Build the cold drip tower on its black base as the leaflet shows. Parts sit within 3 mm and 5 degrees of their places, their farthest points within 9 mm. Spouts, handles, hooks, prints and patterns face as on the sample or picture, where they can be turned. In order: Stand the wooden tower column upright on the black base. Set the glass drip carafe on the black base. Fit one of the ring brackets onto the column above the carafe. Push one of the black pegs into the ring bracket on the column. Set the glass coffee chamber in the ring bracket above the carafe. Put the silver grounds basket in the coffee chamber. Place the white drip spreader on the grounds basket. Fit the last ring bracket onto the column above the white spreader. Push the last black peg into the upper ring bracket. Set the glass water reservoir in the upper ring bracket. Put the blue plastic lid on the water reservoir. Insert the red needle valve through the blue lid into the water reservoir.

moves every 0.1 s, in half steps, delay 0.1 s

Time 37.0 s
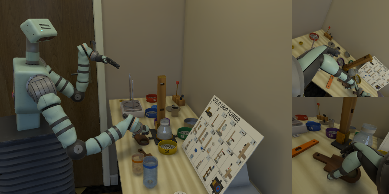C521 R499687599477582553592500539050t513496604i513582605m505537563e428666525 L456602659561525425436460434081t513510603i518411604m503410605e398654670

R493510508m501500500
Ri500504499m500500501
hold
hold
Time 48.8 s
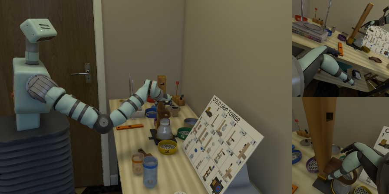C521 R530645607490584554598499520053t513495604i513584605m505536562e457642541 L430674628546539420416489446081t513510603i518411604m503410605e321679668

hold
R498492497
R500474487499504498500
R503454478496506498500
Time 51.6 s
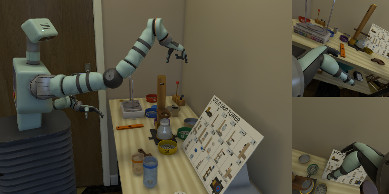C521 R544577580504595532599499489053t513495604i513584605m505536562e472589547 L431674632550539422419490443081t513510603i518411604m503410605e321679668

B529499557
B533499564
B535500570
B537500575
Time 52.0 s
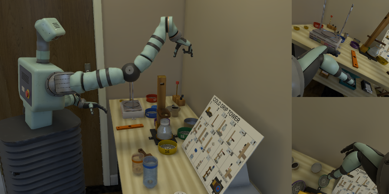C521 R556578618499595532600500506053t513495604i513584605m505536562e490589573 L435674651562539432429489430081t513510603i518411604m503410605e321679667

B539500577
B539500578
B538500576
B536500573
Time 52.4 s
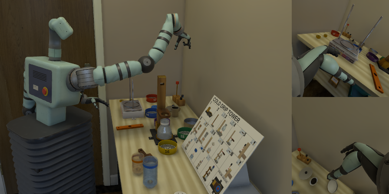C521 R560578673491595531596500529053t513495604i513584605m505536562e506589614 L436675677576539448448489415081t513510603i518411604m503410605e320679665

B534499568
B531499563
B528500555
B523500545
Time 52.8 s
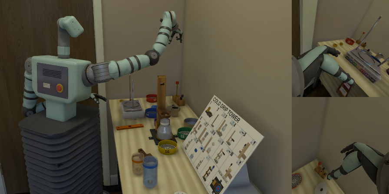C521 R555578717485595529589500546053t513495604i513584605m505536562e513589652 L432674697585539463464489407081t513510603i518411604m503410605e320679664

B517499535
B512499525
B507500513
hold
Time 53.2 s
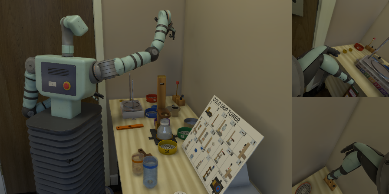C521 R545578748482595526582500558053t513495604i513584605m505536562e514589673 L426675711589539475477489403081t513510603i518411604m503410605e320679663

hold
hold
hold
hold
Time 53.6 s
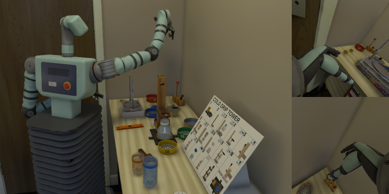C521 R545577748482595527581499558053t513495604i513584605m505536562e513589675 L426674711589539476478489403081t513510603i518411604m503410605e320679663

hold
hold
hold
R502518493495498496500t500503500i500496500
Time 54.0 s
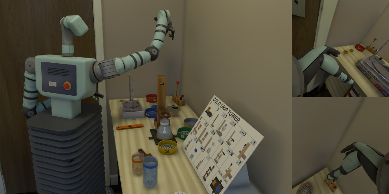C521 R545578749481595527581500558053t513495604i513584605m505536562e513589675 L426674712589539475478489403081t513510603i518411604m503410605e321679663

R513542490492496493500t500509500i500491500
R521564489488494491500t500512500i500488500
R526578488484494489500t500511500i500488500
R526586488483494488500t500511500i500488500
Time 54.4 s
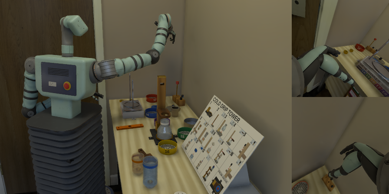C521 R548587747485597521580499560041t513502605i513575605m505536562e516594673 L426674711589539475478489403081t513510603i518411604m503410605e321679663

R526590488485492487500t500507500i500493500
R524592489485492487500i500496500
R524592489486494488500t500499500
R524590489486494488500t500503500i500497500
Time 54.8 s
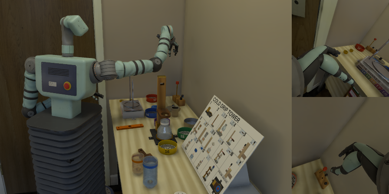C521 R555607744494599508576499565026t513512605i513565605m505536562e519606668 L426674711589539475478489403081t513510603i518411604m503410605e321679663

R526590491486494488500t500504500
R524590489485494487500t500505500
R526590485483492485500t500506499i500494499
R527586479483492485500t500501500i500499500
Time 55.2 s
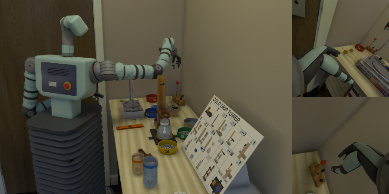C521 R561628742503600497573500568022t513515605i513562605m505536562e520615664 L426674711589539475478489403081t513510603i518411604m503410605e321679663

R529584478486492485500i500501500
R525580483491494489500t500499500
R520578490495498494500
R518574497498498497500
